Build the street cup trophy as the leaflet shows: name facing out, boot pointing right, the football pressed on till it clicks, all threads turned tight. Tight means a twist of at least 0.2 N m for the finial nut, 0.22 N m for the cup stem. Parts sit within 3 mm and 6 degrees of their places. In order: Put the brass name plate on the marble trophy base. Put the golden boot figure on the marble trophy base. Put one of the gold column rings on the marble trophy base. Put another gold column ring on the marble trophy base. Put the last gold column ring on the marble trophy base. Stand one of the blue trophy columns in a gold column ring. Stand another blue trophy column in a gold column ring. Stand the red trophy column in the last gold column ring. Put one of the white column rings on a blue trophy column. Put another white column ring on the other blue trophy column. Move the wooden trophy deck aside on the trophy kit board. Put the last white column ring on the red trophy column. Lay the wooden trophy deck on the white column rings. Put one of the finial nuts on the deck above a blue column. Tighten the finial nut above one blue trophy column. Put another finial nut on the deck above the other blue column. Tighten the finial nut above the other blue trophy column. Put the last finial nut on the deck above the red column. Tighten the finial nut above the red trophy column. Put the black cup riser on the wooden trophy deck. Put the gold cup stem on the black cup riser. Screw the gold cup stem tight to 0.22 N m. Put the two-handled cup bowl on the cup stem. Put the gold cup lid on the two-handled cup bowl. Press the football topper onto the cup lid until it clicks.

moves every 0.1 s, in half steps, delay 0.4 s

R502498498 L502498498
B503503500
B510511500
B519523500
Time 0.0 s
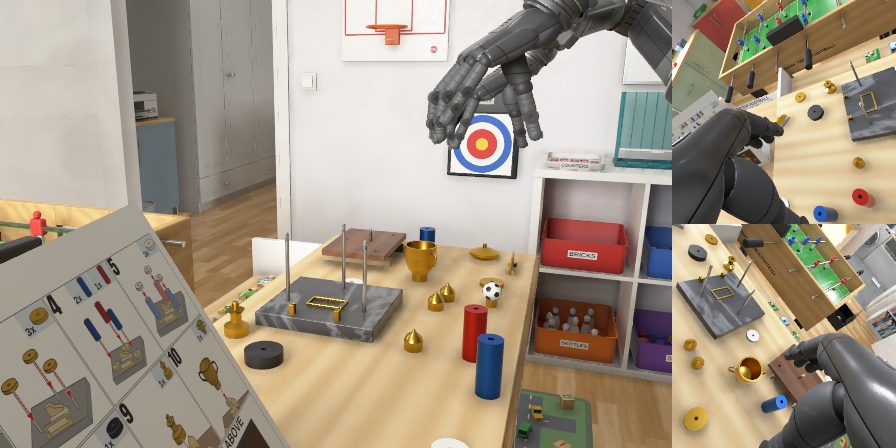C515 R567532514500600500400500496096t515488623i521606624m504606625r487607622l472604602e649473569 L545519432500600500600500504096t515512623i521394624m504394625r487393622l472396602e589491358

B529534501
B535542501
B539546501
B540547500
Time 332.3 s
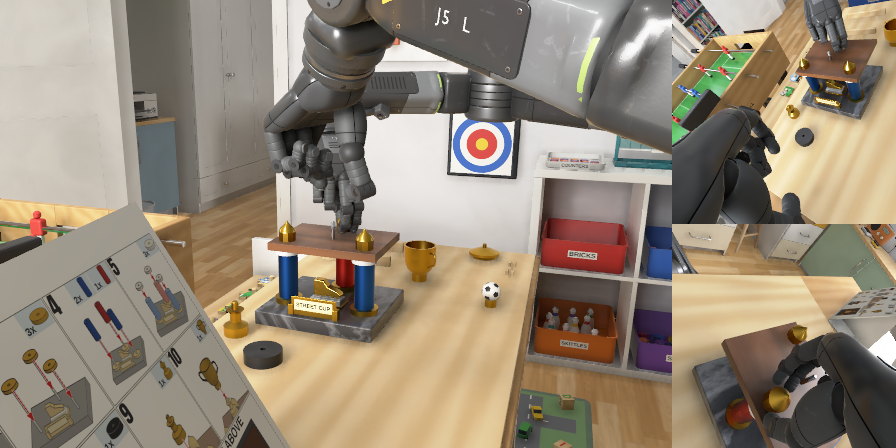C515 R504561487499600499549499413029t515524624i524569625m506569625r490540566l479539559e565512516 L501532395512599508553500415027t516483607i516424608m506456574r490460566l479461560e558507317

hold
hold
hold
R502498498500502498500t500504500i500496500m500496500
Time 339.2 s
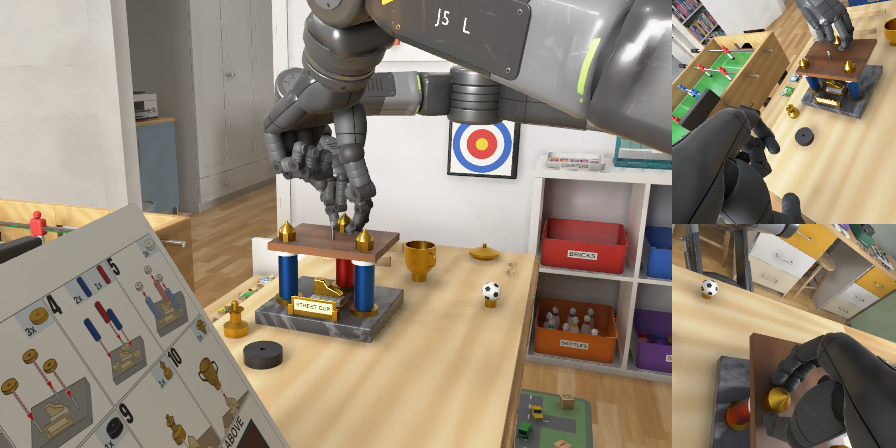C515 R504561487500600499567499426028t515525624i524568625m506569625r490540566l479539559e560512511 L501532395512599508553500415027t516483607i516424608m506456574r490460566l479461560e558507317

R502498500502504500500t500505500m500495500
R504496501502508500500t500502500i500496500m500495500e502490502
R504496499502508500500t500499500i500496500m500496500e503490503
R502496498502510502500t500502499i499500500m500499499e505498507
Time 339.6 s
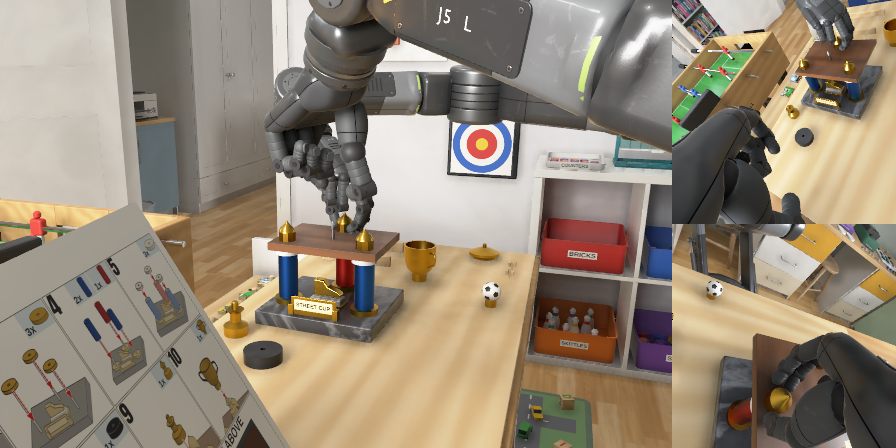C515 R505561487500600500567499426026t515526624i524567625m506567625r490540566l479539559e560512511 L501532395512599508553500415027t516483607i516424608m506456574r490460566l479461560e558507317

R502498498500516502500t501512497i499497499m500495498r500500499l500500499
R502498500500546502500t502523493i498493498m499491496r500500497l500500497
R502498498500580500500t503527490i498488496m499487494l501500497e551498558
R502498498500602500500m499487494r500500497
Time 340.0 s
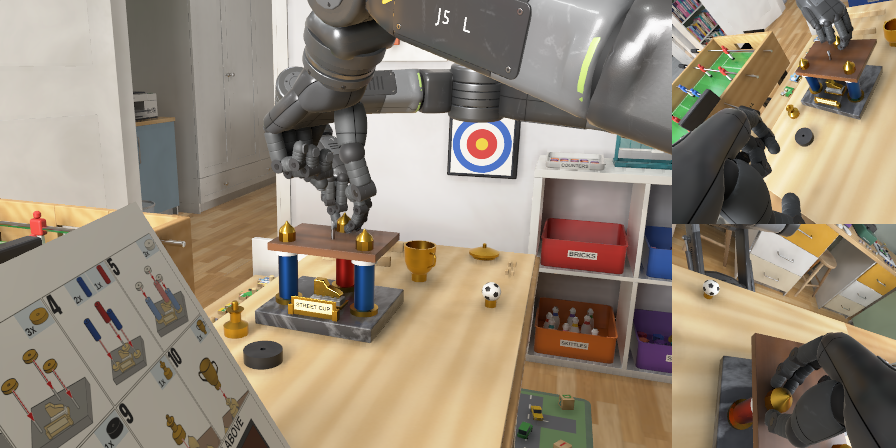C515 R505561487500600501564501423021t515527625i524562625m506563626r490540566l479539559e561510512 L501532395512599508553500415027t516483607i516424608m506456574r490460566l479461560e558507317

R502496498500608502500t503523492i499489496m500487495r500500497l501501497
R500496498500608502500t503525491i498488496m500486494
R500496498500610502500r500500497e583494559
R500496498500604502500r500501497l500500498
